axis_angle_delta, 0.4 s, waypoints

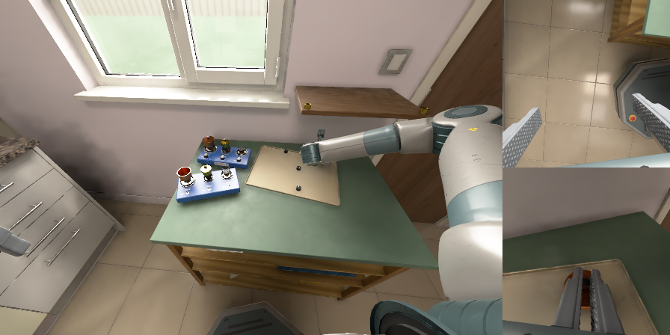R 698 -451 832, 57 -59 -58, -72 -70 0, 11. L 331 466 1025, 0 0 -100, 0 -100 0, 128. Base. Head -10 43. Camera 135 -14 1351, 72 -12 -69, -17 -99 0

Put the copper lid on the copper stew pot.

right position: -2.7 16.7 3.2; rotation: -0.02 0.01 1.00 11.1; gripper: 0.0
left position: 0.0 0.1 0.0; rotation: -0.24 -0.97 0.04 0.1
base: 0.0 0.0 0.0
